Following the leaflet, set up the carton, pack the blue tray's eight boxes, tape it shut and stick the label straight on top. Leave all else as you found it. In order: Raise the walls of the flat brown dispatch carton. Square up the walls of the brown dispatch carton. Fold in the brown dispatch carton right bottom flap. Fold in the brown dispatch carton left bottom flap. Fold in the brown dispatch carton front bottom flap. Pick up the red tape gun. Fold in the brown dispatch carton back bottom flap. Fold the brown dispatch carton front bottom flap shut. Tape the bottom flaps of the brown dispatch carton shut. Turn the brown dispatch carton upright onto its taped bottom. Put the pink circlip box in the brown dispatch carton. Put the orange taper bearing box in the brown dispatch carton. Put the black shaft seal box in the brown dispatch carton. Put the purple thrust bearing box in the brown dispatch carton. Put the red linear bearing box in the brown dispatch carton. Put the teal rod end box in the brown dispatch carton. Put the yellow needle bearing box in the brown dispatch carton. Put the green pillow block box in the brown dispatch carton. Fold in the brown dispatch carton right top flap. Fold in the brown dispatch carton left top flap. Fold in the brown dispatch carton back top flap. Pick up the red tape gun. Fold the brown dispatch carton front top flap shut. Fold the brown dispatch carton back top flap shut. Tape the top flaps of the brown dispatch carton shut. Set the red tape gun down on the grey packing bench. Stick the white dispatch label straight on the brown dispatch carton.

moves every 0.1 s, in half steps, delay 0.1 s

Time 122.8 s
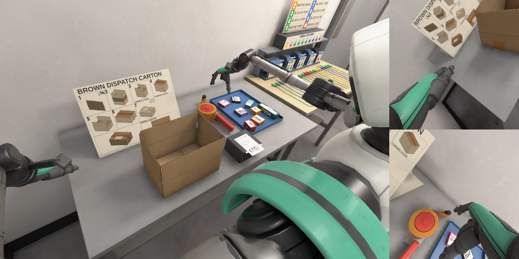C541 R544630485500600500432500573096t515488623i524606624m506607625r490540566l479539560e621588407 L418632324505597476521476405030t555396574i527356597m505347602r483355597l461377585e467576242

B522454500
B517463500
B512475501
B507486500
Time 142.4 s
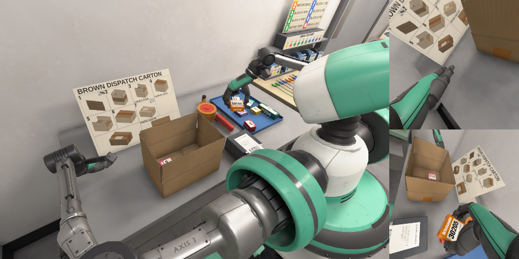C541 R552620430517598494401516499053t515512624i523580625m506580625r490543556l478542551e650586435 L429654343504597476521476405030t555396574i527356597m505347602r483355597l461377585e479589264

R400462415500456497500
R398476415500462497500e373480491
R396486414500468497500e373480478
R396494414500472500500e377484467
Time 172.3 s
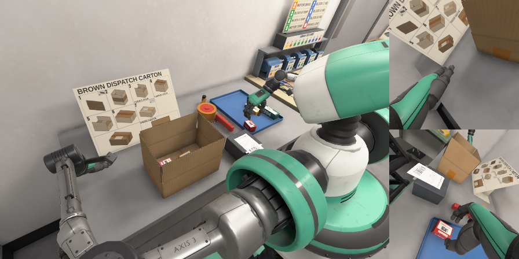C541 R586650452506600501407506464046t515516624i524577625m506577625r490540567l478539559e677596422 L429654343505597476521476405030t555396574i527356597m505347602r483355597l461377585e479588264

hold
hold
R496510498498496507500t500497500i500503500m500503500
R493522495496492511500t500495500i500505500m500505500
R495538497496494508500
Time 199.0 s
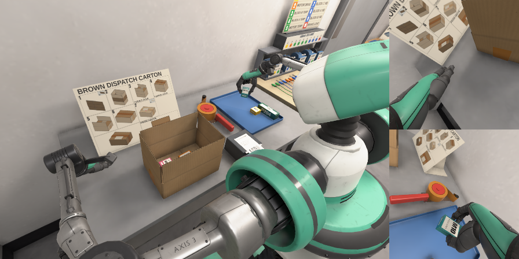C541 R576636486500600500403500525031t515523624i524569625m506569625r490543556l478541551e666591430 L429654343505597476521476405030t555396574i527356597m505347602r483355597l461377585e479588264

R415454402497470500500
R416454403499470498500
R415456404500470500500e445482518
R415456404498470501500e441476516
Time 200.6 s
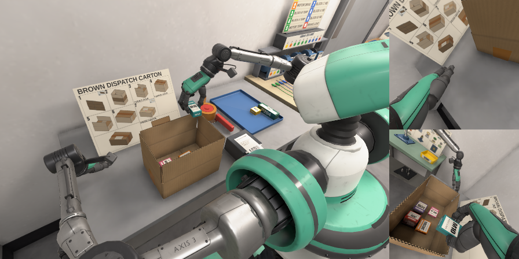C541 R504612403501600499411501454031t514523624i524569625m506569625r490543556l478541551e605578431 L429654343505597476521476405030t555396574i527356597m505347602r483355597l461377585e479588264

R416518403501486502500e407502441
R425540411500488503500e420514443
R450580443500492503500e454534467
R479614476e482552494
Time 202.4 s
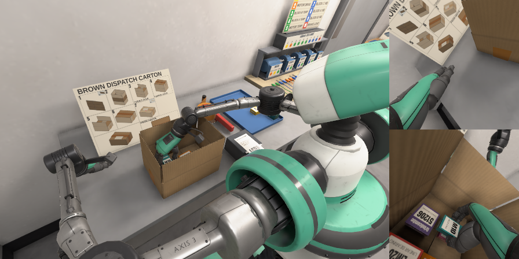C541 R484663379501600500417500444033t515522624i524570625m506570625r490543556l478541551e583605417 L429654343505597476521476405030t555396574i527356597m505347602r483355597l461377585e479588264

Rt500499500i500502500m500502500
Rt500498500i500502500m500502500
Rt500495500i500505500m500505500r500499501l500499501
Rt500493500i500507500m500507500r500500503l501498503
Ri500506500r500499504l501498505
Rr500498507l500499503
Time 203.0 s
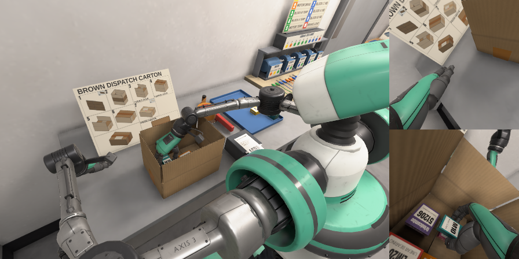C541 R484664379501600500417500444044t514517624i524576625m506576625r490542557l478540552e583605417 L429654343505597476521476405030t555396574i527356597m505347602r483355597l461377585e479588264

Rt501499500l500500502
Rr500499505l500500502
R500490500r500500502
R500444500r500500502l500500502
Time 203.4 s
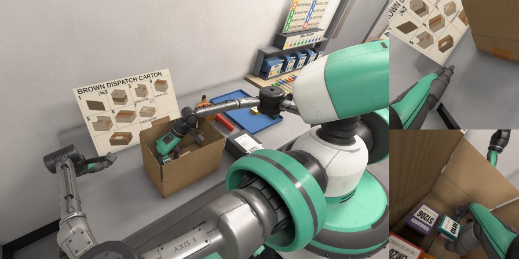C541 R484663379501600500417500444050t515514624i524579625m506579625r490540565l478539557e583604417 L429654343505597476521476405030t555396574i527356597m505347602r483355597l461377585e479588264

R500392500e503448510
R500366500l501500502e501432507
R500362500e498432501
R500364500e498428497
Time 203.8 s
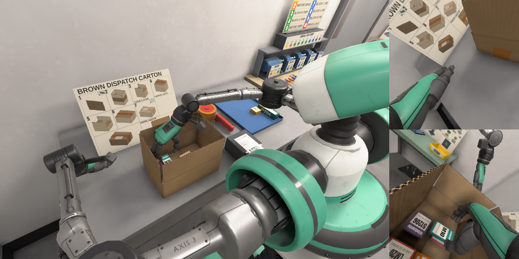C541 R484645379500600500417500444050t515514624i524579625m506579625r490540566l478539558e583596418 L429654343505597476521476405030t555396574i527356597m505347602r483355597l461377585e479588264

R504368505t500498500i500503500m500503500e501420494
R527384525499506498500t500493500i500508500m500508500e528430513
R552406550497512500500i500507500m500507500e553450535
R578446573497518500500e582474555
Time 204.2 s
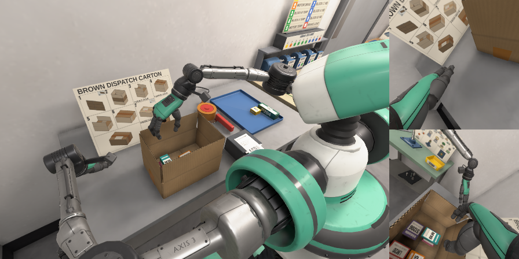C541 R486619381501600500416500445056t515512624i524582625m506582625r490540566l479539559e585580419 L429654342505597476521476405030t555396574i527356597m505347602r483355597l461377585e479588264

R593480589497520500500e602490562
R600498595498522497500
R600500595498522497500
R600504595498522497500
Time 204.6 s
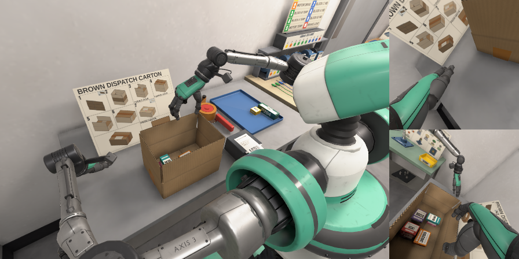C541 R504611398500600498410499457064t515507624i524586625m506586625r490540566l479539559e605577430 L429654343505597476521476405030t555396574i527356597m505347602r483355597l461377585e479588264

R600504595498524497500e617506525
R600510595498526497500
R601516593499530498500
R600528592496534498500
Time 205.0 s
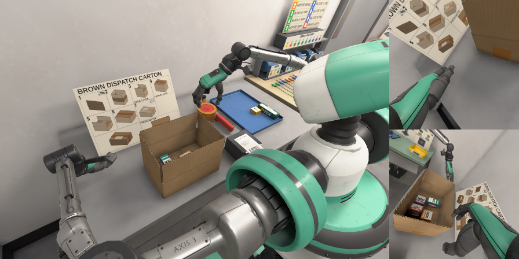C541 R524611418500600497404499474064t515507624i524586625m506586625r490540566l479539559e629579436 L429654343505597476521476405030t555396574i527356597m505347602r483355597l461377585e479588264

R597534591496538498500e611518489
R595542591497542500500
R595544588497546500500
R594546587496546501500
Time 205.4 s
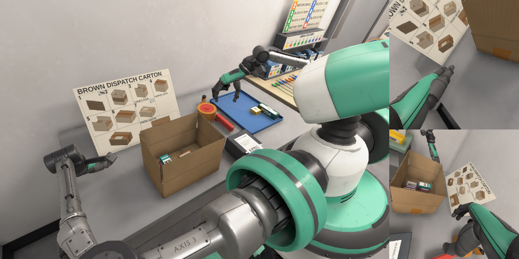C541 R545618437499600494400499501064t515507624i524586625m506586625r490540566l479539559e652583434 L429654343505597476521476405030t555396574i527356597m505347602r483355597l461377585e479588264

R594546587496544501500
R595546588497544500500
R595546588497546500500
R594546587496546501500
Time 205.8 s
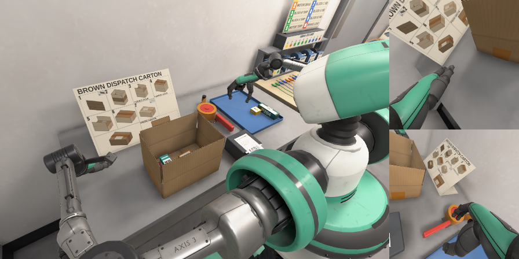C541 R564628455496600492406499533064t515507624i524586625m506586625r490540566l479539559e670589427 L429654343505597476521476405030t555396574i527356597m505347602r483355597l461377585e479588264

R594544587496544501500
R594546587497544500500
R594548587497544500500
R589560580497542500500
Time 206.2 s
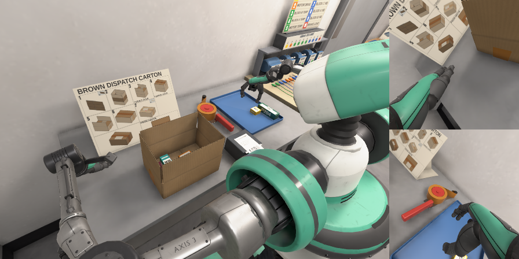C541 R584638473492599491422499562064t515507624i524586625m506586625r490540566l479539559e680592420 L429654343505597476521476405030t555396574i527356597m505347602r483355597l461377585e479588264

R577568572497536500500
R554566549500524500500
R529552528500514500500
R510530510
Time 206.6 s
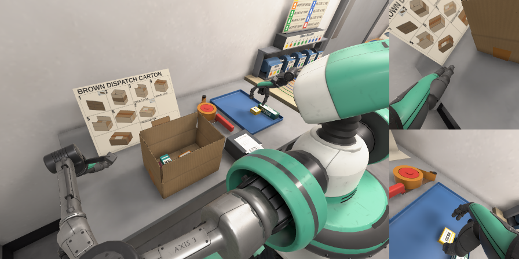C541 R599651488489599491440501580064t515507624i524586625m506586625r490540566l479539559e683594417 L429654343505597476521476405030t555396574i527356597m505347602r483355597l461377585e479588264

hold
hold
hold
R502530499
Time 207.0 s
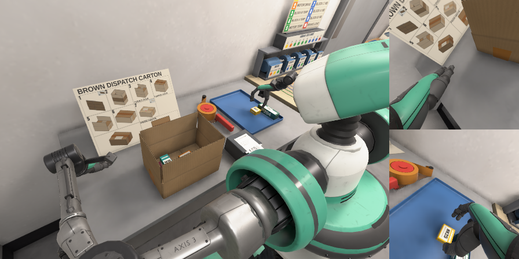C541 R601655489489599491442501581064t515507624i524586625m506586625r490540566l479539559e683594418 L429654343505597476521476405030t555396574i527356597m505347602r483355597l461377585e479588264

R503560500
R503566500
R500548500
R500530500
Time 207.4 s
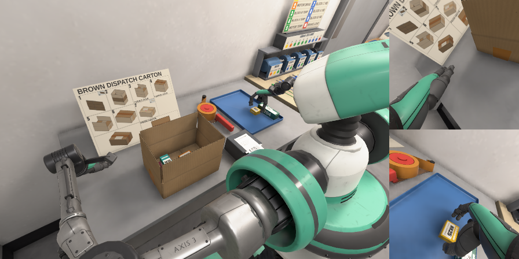C541 R601664489489599491442501581064t515507624i524586625m506586625r490540566l479539559e682596419 L429654343505597476521476405030t555396574i527356597m505347602r483355597l461377585e479588264

R500514500
R500504500
hold
hold
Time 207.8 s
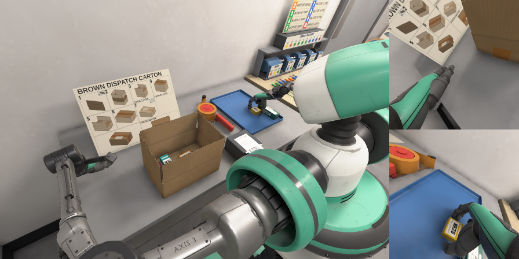C541 R601668489489599491442501581064t515507624i524586625m506586625r490540566l479539559e681597419 L429654343505597476521476405030t555396574i527356597m505347602r483355597l461377585e479588264

Rt500504500i500497500m500497500
Rt500506500i500495500m500495500
Ri500495500m500495500
Rt500505500i500495500m500495500
Rt500504500i500495500m500495500
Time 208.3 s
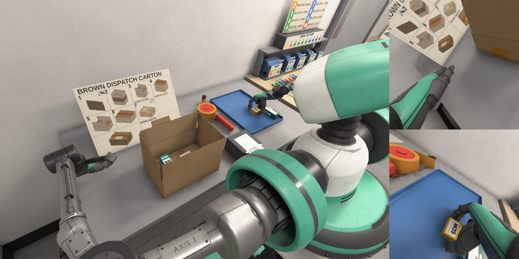C541 R601668489489599491442501581054t515512624i524581625m506581625r490540566l479539559e681597419 L429654343505597476521476405030t555396574i527356597m505347602r483355597l461377585e479588264

Rt500504500i500495500m500495500
Rt500504500i500495500m500495500
Rt500504500i500495500m500495500
Rt500504500i500495500m500495500
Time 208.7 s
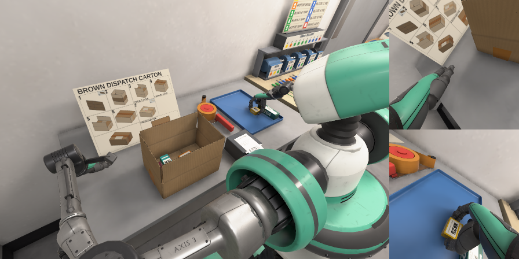C541 R601668489489599491442501581043t515517624i524575625m506575625r490540566l479539559e681597419 L429654343505597476521476405030t555396574i527356597m505347602r483355597l461377585e479588264

Rt499500500i500499500m501500500
Rt500508499i499497499m500498499r500500499
Rt501516497i499494499m500494498r500500497l500500498
R502498499t502521495i499491498m499491497
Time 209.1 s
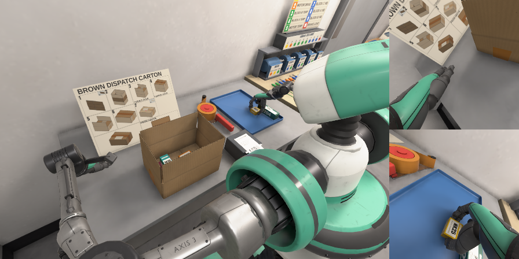C541 R601668489489599491442501581041t515518624i523574625m506574625r490540566l479539559e681597419 L429654343505597476521476405030t555396574i527356597m505347602r483355597l461377585e479588264

R500488500r500500497l501500497
R500474500t502520496i499489498m500489497r500500497
R500454500m500489497r500500497l501501498
R500444500r500500497l500500498
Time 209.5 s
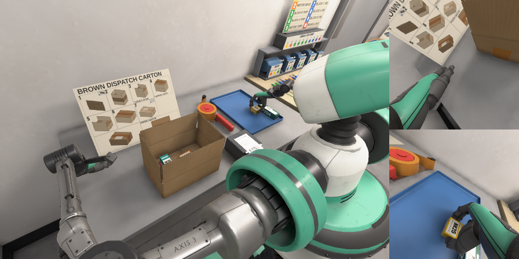C541 R601663489489599491442501581039t515519624i523573625m507573625r490540562l479540556e682596418 L429654343505597476521476405030t555396574i527356597m505347602r483355597l461377585e479588264

R500460500
R500484500500500500500r500500497l500500498
hold
hold
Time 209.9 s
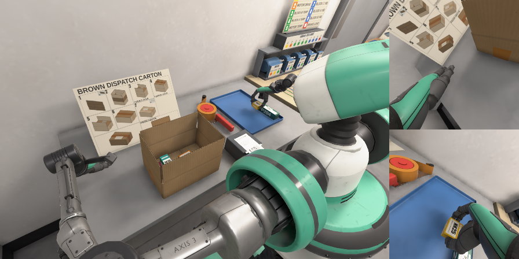C541 R601658489489599491442501581039t515519624i523573625m506573625r490540559l479540553e683595418 L429654343505597476521476405030t555396574i527356597m505347602r483355597l461377585e479588264

Rr500501498l500501498
hold
R502500499
Rr499501499l500501499
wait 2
R482450481500492500500r500502500
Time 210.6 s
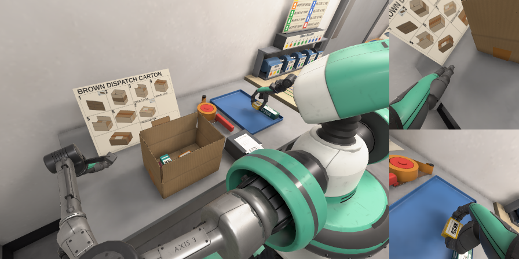C541 R601659489489599491442501581039t515519624i523573625m506573625r490541556l478542551e683595418 L429654343505597476521476405030t555396574i527356597m505347602r483355597l461377585e479588264

R463404460500484500500
R442398433501472502500
R426422413500462500500
R416440403500456500500
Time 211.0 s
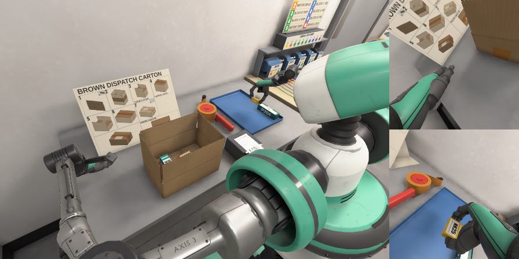C541 R591641477490599490428500569039t515519624i523573625m506573625r490543556l478542551e683593417 L429654342505597476521476405030t555396574i527356597m505347602r483355597l461377585e479588264

R414448400500454500500
R414452400497452500500e467488529
R412452398497452500500
R412450398498454501500
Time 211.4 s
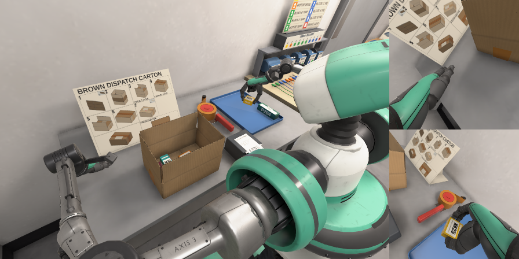C541 R575632459494599487411501546039t515519624i523573625m506573625r490543556l478542551e679592421 L429654343505597476521476405030t555396574i527356597m505347602r483355597l461377585e479588264

R414452397498454501500
R415452399500454500500
R414454400500454500500e421482539
R412454398498454501500e409478536
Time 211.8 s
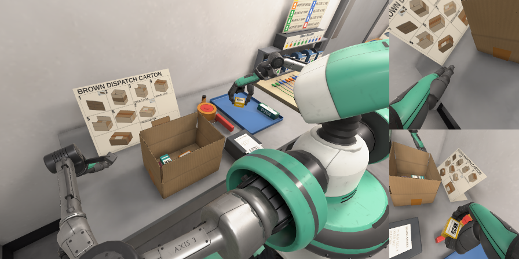C541 R557622437499599486401501514039t515519624i523573625m506573625r490543556l478542551e666590429 L429654343505597476521476405030t555396574i527356597m505347602r483355597l461377585e479588264

R412454398498454501500e402478531
R414460397498458501500
R413470396498462501500
R412482394500468500500
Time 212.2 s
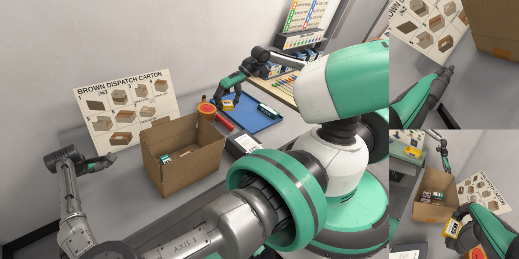C541 R539613416503599486402501482039t515519624i523573625m506573625r490543556l478542551e646585436 L429654343504597476521476405030t555396574i527356597m505347602r483355597l461377585e479588264

R412490394501474502500e385480496
R410494392500476503500e388480487
R409496394500478503500e382486476
R407500398498478501500e382494466
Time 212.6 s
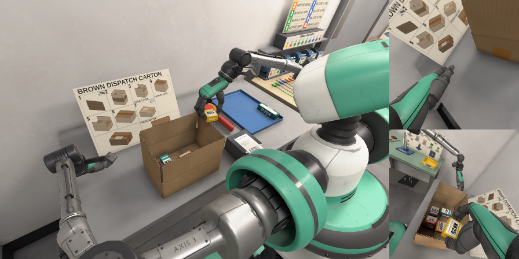C541 R520611394506599487407501462039t515519624i523573625m506573625r490543556l478542551e621582436 L429654343504597476521476405030t555396574i527356597m505347602r483355597l461377585e479588264

R405502405498478501500e379496453
R406512403500478503500e387500444
R416530406500480503500
R443570431500488503500
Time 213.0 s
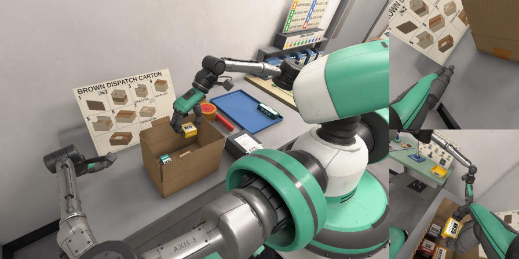C541 R499614370509599488416501446039t515519624i523573625m506573625r490543556l478542551e590581423 L429654343504597476521476405030t555396574i527356597m505347602r483355597l461377585e479588264

R472610464500494503500
R491634489e496560501
R502640496e504558505
R506640498e504562502
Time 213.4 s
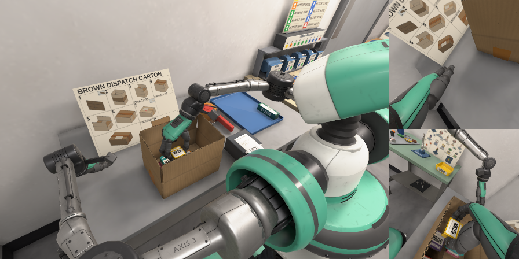C541 R495636365509599488418500443039t515519624i523573625m506573625r490543556l478542551e586590421 L429654343505597476521476405030t555396574i527356597m505347602r483355597l461377585e479588264

R505634496e503564498
R503600498e501546494
R503560500
R501528502
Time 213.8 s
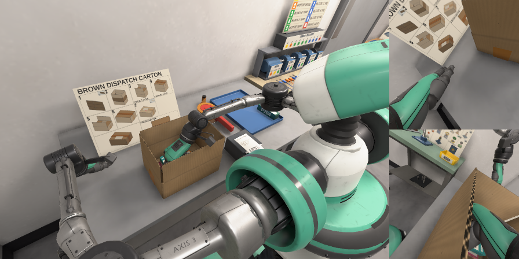C541 R496660364508599487417500444039t515519624i523573625m506573625r490543556l478542551e587602420 L429654343505597476521476405030t555396574i527356597m505347602r483355597l461377585e479588264

R503514500
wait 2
Rt501516497i500492499m499493498
Rt500505500i500497500m500498500
Rt500499500i500501500m500501500
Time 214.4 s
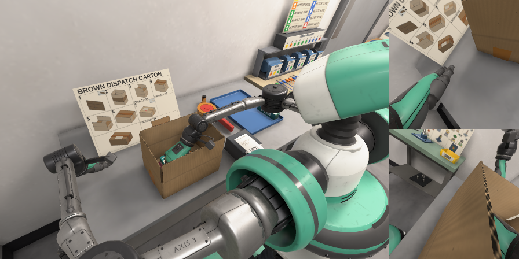C541 R496663364508599488417499444040t515519624i524573625m506573625r490543556l478542551e587604420 L429654343505597476521476405030t555396574i527356597m505347602r483355597l461377585e479588264

Rt500499500
R500502500t500499500i500502500m500502500
Rt500498500i500502500m500502500
Rt500495500i500506500m500506500r500499501l500499501
Rt500493500i500507500m500507500r500500503
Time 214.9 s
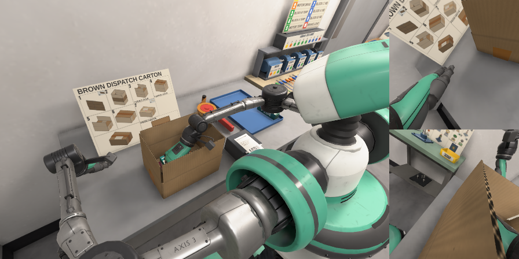C541 R496663364508599488417500444045t515516625i524576625m506576625r490543556l478542551e587604420 L429654343505597476521476405030t555396574i527356597m505347602r483355597l461377585e479588264

Rt500495500m500506500r500498505l500499504
Ri500503500r500499503
R500488500r500497504l501499506
R500440500r500498504l500500503
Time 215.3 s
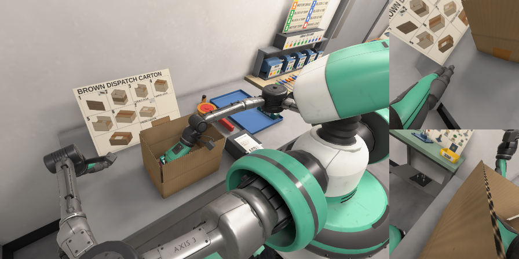C541 R496663364508599488417500444057t515510625i524583625m506583625r490541561l478540555e587604420 L429654343505597476521476405030t555396574i527356597m505347602r483355597l461377585e479588264

R500388500l500500503
R498360501r500500502l500500502e498430507
R500356500l501499502e497428502
R501356502r500501501e498432497
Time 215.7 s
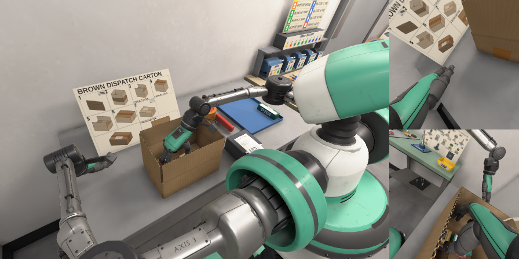C541 R496636364507599488417499444058t515510625i524583625m506583625r490539565l478539559e587591422 L429654343505597476521476405030t555396574i527356597m505347602r483355597l461377585e479588264

R508362507t500503500i500497500m500497500r500501501e502438496
R536390536t500505500i500495500m500495500e532452518
R566424568502500499500i500495500m500495500
R590462592t500501500i500499500m500499500
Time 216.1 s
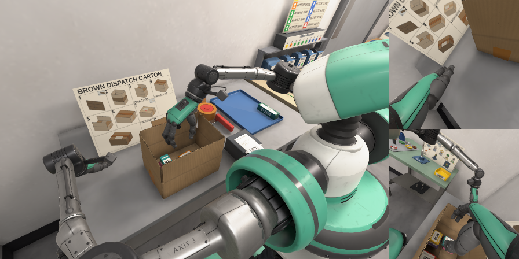C541 R500615369508599488417500444051t515513625i524579625m506579625r490540566l479539559e590582423 L429654342505597476521476405030t555396574i527356597m505347602r483355597l461377585e479588264

R599488600500498500500t500506500i500497500m500498500r500500499
R602502603500498500500t500501500i500499500m500499500r500500501e612520549
R602502603502498499500t500505500i500497500m500497500r499500500e612514536
R603502602t500499500i500501500m500500501r500500501e612516526
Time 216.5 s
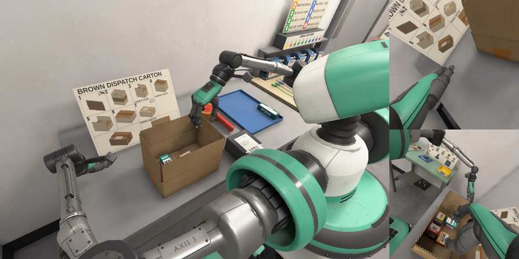C541 R520611390506599489418499443045t515517625i524577625m506577625r490540566l479539559e611584434 L429654343505597476521476405030t555396574i527356597m505347602r483355597l461377585e479588264

R602502600503498500500i500501500m500501500e612520516
R602510600i500501500m500501500e607522507
R600514602e603520498
R600528602502498499500e599522490
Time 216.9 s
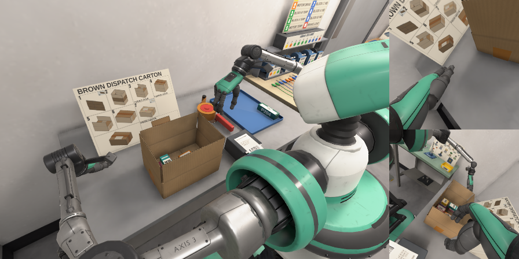C541 R541612410505599491418499443046t515516625i524577625m506577625r490540566l479539560e634588437 L429653343505597476521476405030t555396574i527356597m505347602r483355597l461377585e479588264

R599536600504498499500e594520484
R599542597504498499500e588520479
R599544597503498500500e578518477
R598546599503498500500e567516475
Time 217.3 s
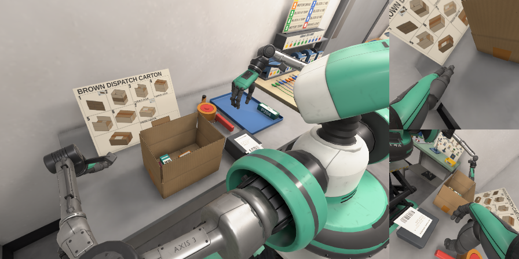C541 R564620434504600493419499442046t515516625i524577625m506577625r490540566l479539560e658593433 L429654343505597476521476405030t555396574i527356597m505347602r483355597l461377585e479588264

R597546597503498500500e559510474
R597544597504500502500e550506476
R597544597504500502500e540506479
R595544595504498499500e526506485
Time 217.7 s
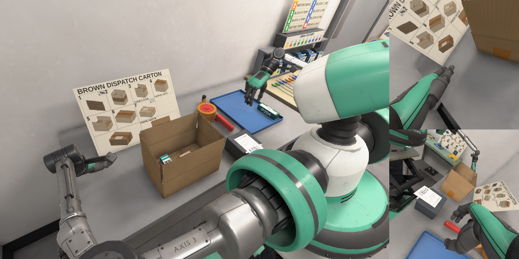C541 R582628451502600495419499441046t515516625i524577625m506577625r490540566l479539560e667594429 L429654342505597476521476405030t555396574i527356597m505347602r483355597l461377585e479588264

R595542595504498499500
R597544594504498502500
R597544597504498502500
R594550594
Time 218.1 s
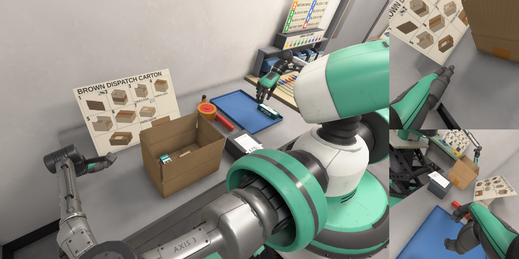C541 R602637471501600497420499440046t515516625i524577625m506577625r490540566l479539560e671596426 L429654343505597476521476405030t555396574i527356597m505347602r483355597l461377585e479588264

R586556587504498499500
R562556563
R536546536
R514528514
